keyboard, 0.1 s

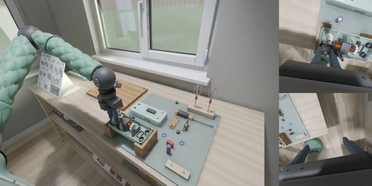R 308 236 127, 0 100 0, 74 0 -67, 110. L -156 439 480, 0 100 0, 80 0 -60, 25. Base. Camera 553, -4 54 84, 100 7 0

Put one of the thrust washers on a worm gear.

L> r16 z3
